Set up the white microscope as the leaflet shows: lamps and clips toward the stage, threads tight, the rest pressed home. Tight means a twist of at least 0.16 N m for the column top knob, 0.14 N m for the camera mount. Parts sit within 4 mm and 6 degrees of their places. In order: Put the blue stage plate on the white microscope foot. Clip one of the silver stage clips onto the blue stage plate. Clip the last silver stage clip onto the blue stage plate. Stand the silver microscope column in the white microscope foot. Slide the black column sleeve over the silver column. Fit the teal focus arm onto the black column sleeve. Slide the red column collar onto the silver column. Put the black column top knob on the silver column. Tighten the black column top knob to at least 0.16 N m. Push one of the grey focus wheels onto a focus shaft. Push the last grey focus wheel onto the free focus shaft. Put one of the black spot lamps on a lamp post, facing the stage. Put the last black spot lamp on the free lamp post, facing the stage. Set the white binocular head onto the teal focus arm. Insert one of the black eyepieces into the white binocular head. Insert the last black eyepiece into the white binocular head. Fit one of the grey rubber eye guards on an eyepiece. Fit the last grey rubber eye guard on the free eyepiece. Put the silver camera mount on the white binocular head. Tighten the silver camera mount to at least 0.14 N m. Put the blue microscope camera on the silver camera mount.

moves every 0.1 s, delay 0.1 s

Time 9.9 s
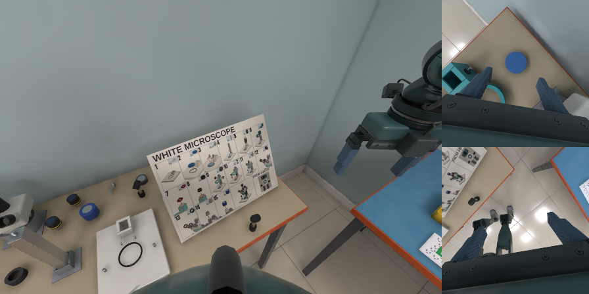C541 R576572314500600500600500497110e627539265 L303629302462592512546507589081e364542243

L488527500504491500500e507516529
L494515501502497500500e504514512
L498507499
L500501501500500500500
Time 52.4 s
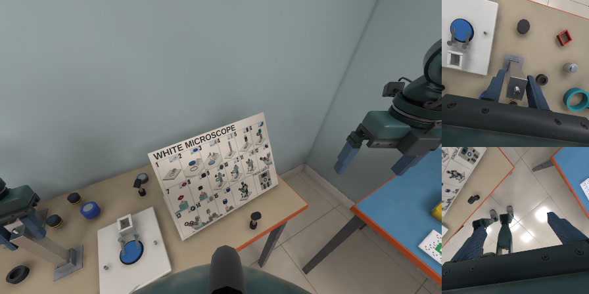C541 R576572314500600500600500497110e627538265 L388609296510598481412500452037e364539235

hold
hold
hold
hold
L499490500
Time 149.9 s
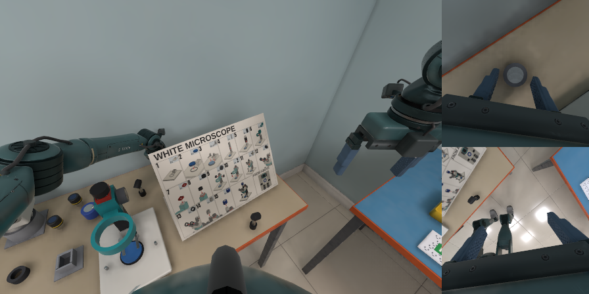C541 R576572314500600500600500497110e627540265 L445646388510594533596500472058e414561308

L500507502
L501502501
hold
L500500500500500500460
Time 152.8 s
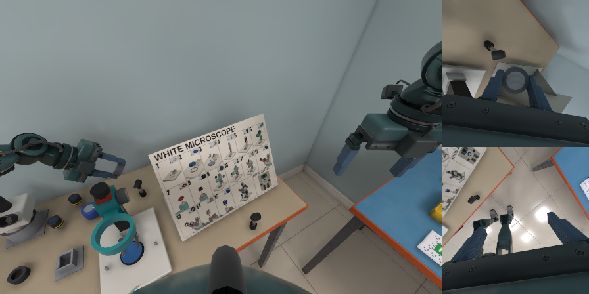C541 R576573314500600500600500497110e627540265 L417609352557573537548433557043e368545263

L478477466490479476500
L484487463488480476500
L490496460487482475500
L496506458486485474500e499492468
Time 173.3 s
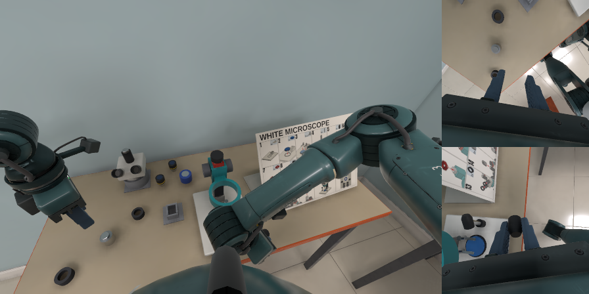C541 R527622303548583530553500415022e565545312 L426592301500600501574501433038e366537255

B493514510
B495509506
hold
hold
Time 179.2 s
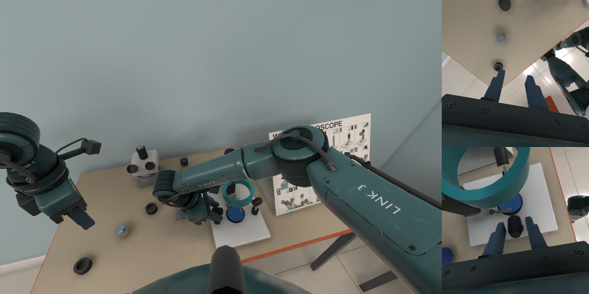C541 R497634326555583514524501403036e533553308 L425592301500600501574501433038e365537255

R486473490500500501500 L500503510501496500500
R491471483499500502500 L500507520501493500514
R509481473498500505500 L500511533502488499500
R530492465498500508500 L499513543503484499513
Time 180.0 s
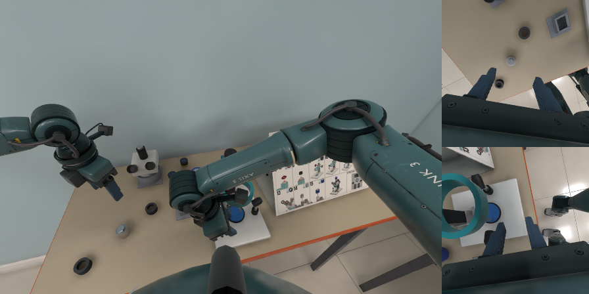C541 R508620308541591511525501403036e555543312 L425600325500600505591502460072e371537271

R559492505497501510500 L499516557505479499500e521502533
R558492506496500510500 L499517557505478499515
R557491507496500510500 L498517557505478500500
R557491508497500510500 L499517556505479500512
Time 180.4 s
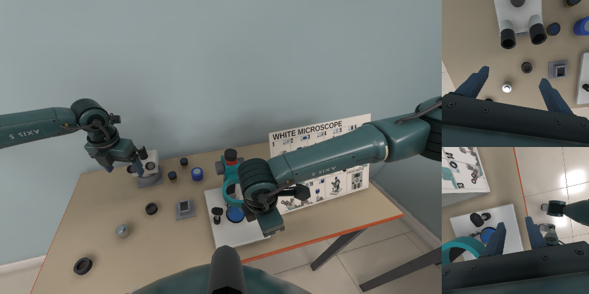C541 R530618308528596508524501403036e589537305 L425607346500599510599502486092e380538286

R557491508497500510500 L499516552505480499500
R556491508497500510500 L499515546504483499500
R553491508497500509500 L499516533503488500500
R548491508498500509500 L499517519502494500500
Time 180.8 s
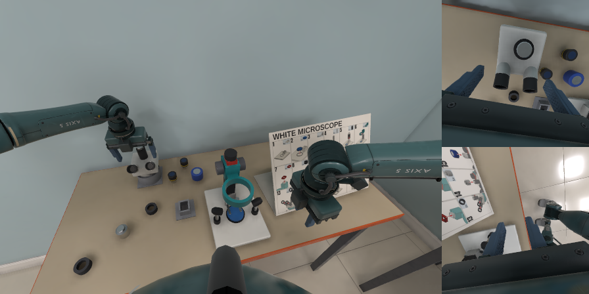C541 R557613312511599502524500403036e617535282 L425615371497599515598500519108e392543298

R539493506499500507500 L499511508
R528495504499500505500 L499504502501499500500
R515497502
R505499501
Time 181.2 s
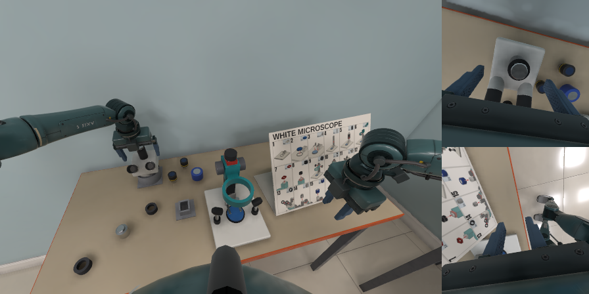C541 R574610314500600500524500403036e627536264 L425620377496599516597500525108e397546301

hold
hold
L500506503500501500500
L499513506
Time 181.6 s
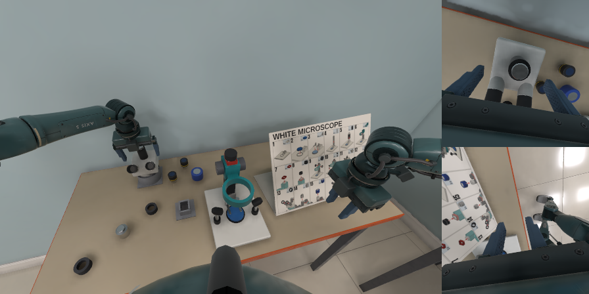C541 R576610314499600500524500403036e628536263 L424620376496598517597500525108e396546301

L499519506500501500500
L499520505
L499517503
L500513502
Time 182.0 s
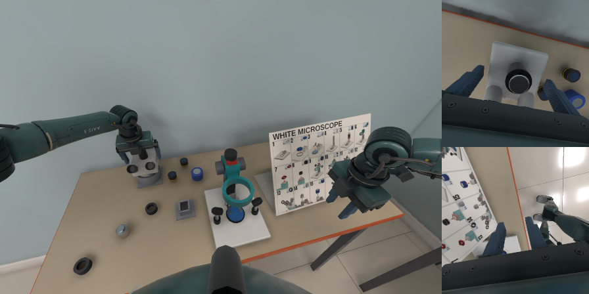C541 R576610314500600500524500403036e628536263 L424626379496599517597500524108e400550303

L499507501
hold
L500501500
L500500500500500500460
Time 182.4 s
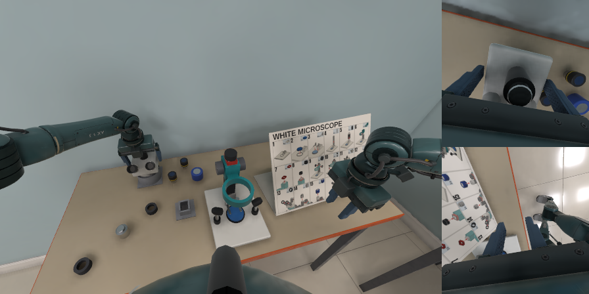C541 R576610314500600500524500403036e628536263 L424630379496598517597500524108e401552303

L500500500500500500460
L500500500500500500460
L500500500500500500460
L500500500500500500490
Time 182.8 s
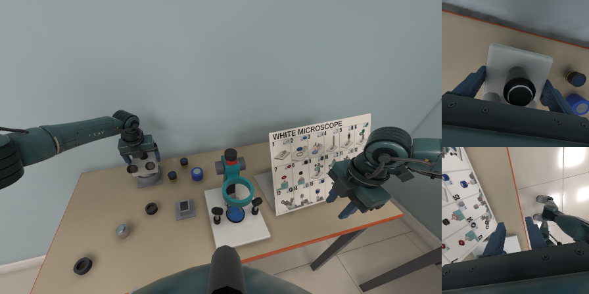C541 R576610314500600500524500403036e628536263 L424630379496598517597500524096e401552303

L500500500500500500490
L500500500500500500490
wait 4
L500490500
L500479500
L501469501
L501466501
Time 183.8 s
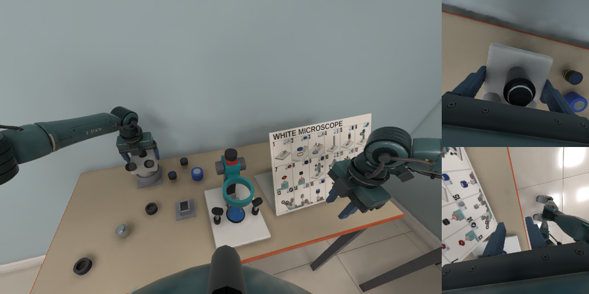C541 R576610314500600500524500403036e628536263 L424626379496599517597500524096e400550303

L503465499e494480498
L506467496
L516472489
L528477481
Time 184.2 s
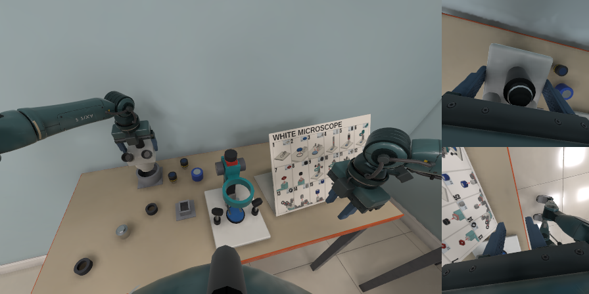C541 R576611314500600500524500403036e628536263 L425615378496598517597500524096e398544302

L539478474
L544477470
L547477468
L549477467
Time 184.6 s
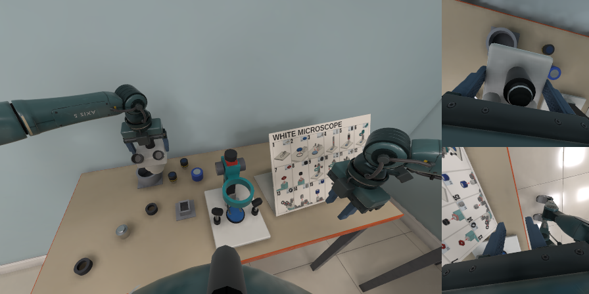C541 R576611314500600500524500403036e628536263 L442605367495598517597500524096e396539301

L549477467500500499500e510486506
L548477467
L548477467
L549476467
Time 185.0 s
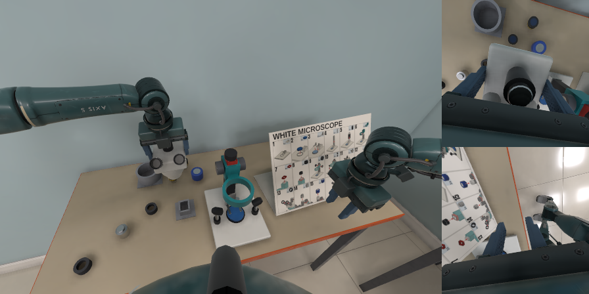C541 R576610314500600500524500403036e628536263 L462595352496598517597500524096e399533303

L549477467500500500500
L549477467
L548477467
L548477468e537484511
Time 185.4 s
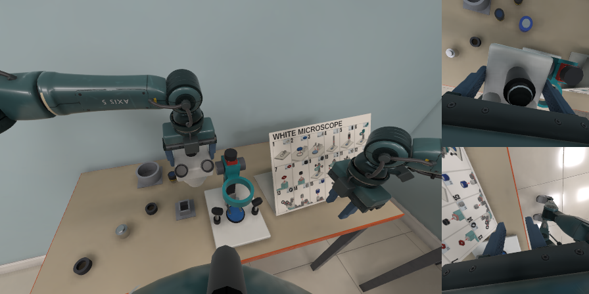C541 R576610314500600500524500403036e628536263 L482587338496598517597500524096e410528308

L549480470e542485510
L549484477501500500500e543487508
L545498496e542497507
L537511516
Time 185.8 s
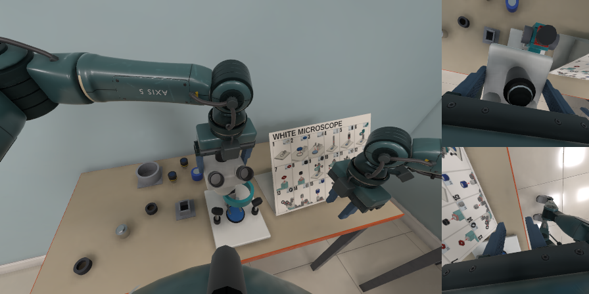C541 R576610314500600500524500403036e628536263 L503580327495598518597500524096e428523313

L524519520
L512517513
L504510505
hold
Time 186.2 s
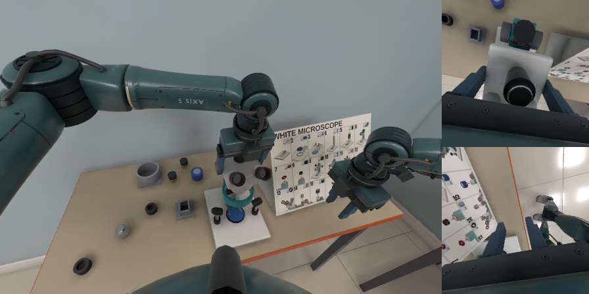C541 R576610314500600500524500403036e628536263 L512588333496598518597500524096e440527314

hold
hold
L499499500
L499501500
L499503499
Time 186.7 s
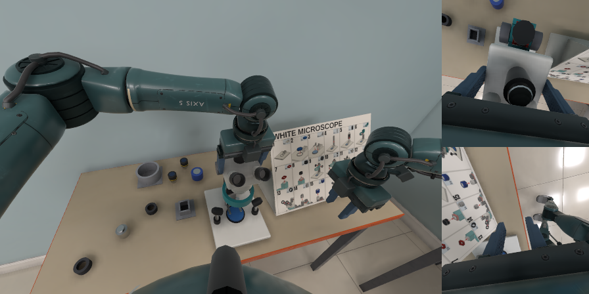C541 R576610314500600500524500403036e628536263 L512589334496598518597500524096e440527315

L500503499
L500503499
L500503499501501500500
L500503499
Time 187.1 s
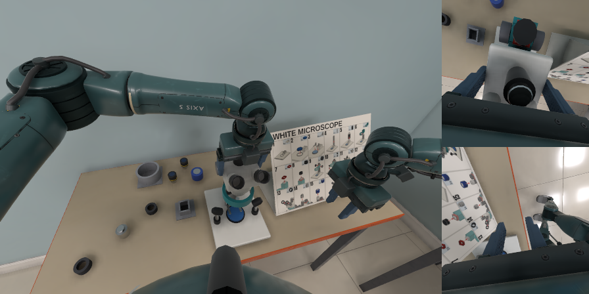C541 R576610314500600500524500403036e628536263 L512591334496598518597500524096e440529315

L499503499
L499503499
L499503499
L500503500
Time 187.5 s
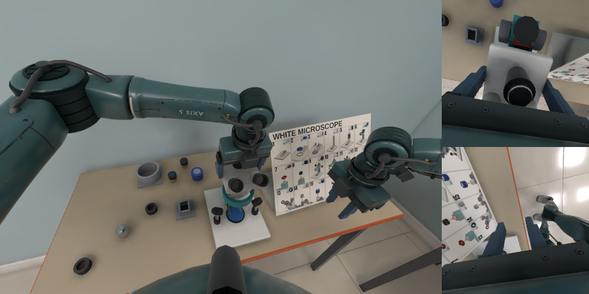C541 R576610314500600500524500403036e628536263 L512594333496598518597500523096e440530315

L500503500
L500503500
L500503499
L500504499
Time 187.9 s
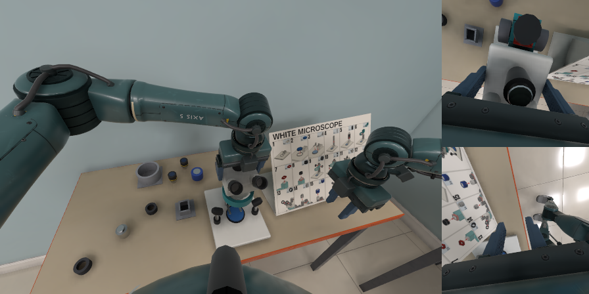C541 R576610314500600500524500403036e628536263 L511596334496598519597500523096e440531315

L500506499
L500507500
L500497501
hold
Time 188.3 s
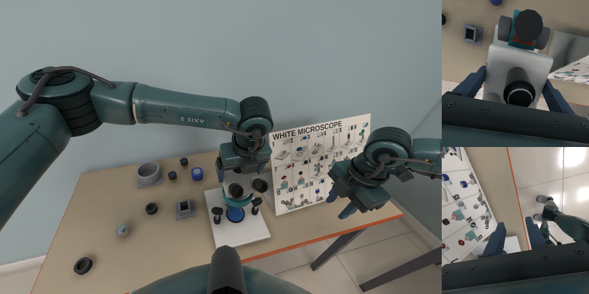C541 R576610314500600500524500403036e628536264 L512598333496598518597500523096e440532316

hold
L499497501
hold
hold
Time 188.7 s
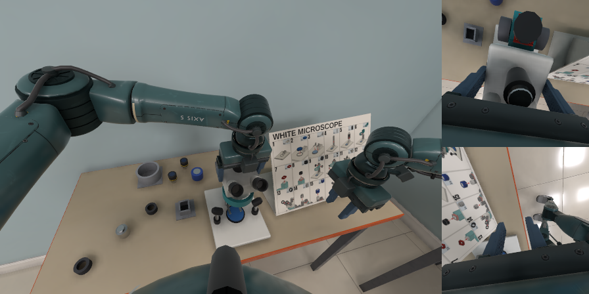C541 R576610314500600500524500403036e628536263 L512596333496598518597500523096e440531315

L500498501
L499501501
L499503501
L499505502
L499506503501500500500
L499508503
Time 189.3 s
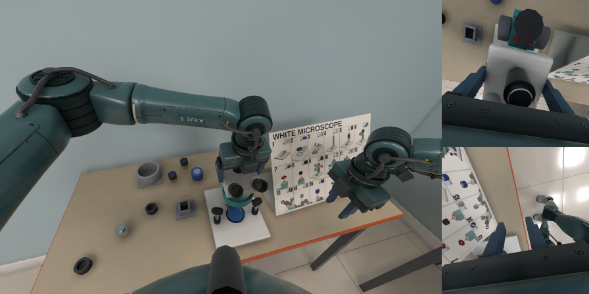C541 R576610314500600500524500403036e628536264 L512597333496598518597499523096e440532316

L500498501500500500500
L500498502
hold
hold
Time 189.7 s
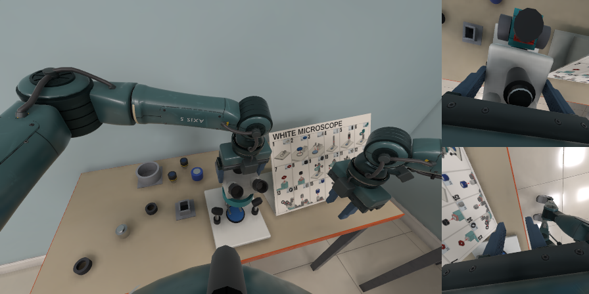C541 R576610314500600500524500403036e628536263 L512597332496598517597500523096e440532315

hold
hold
L498503504
L498509505502499500500
L498511505503499501500
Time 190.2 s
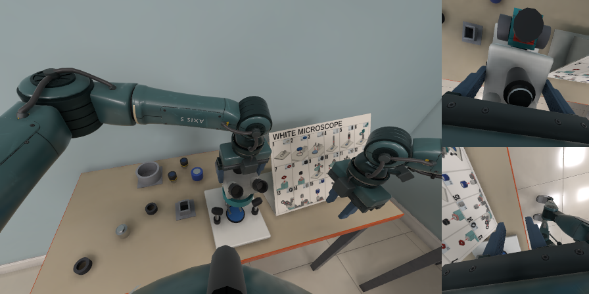C541 R576610314500600500524500403036e628536263 L512598333497598517597499522096e440533315

L498508505
L498505504
L498503503502500500500
L499503503
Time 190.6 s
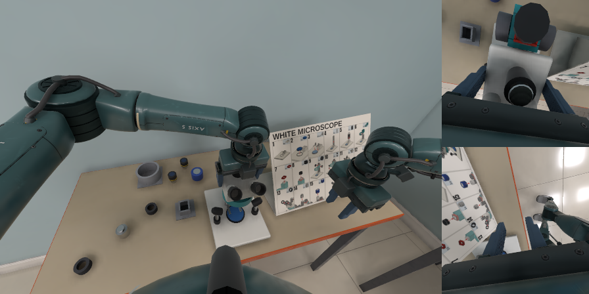C541 R576610314500600500524500403036e628536263 L512603334496598518597499523096e440535316

L499502503
L499500503
hold
hold
L499500504
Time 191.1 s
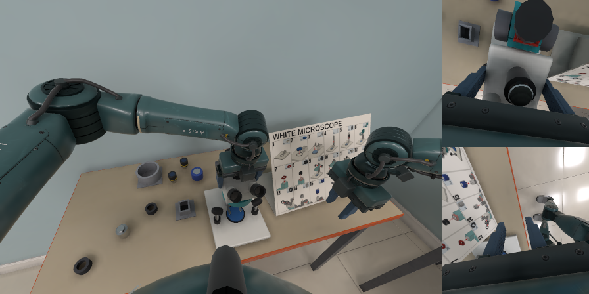C541 R576610314500600500524500403036e628536263 L512604334496598519597499523096e440536316

L499501504
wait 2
L498499504
L498500504501500500514
L498500504501500500513
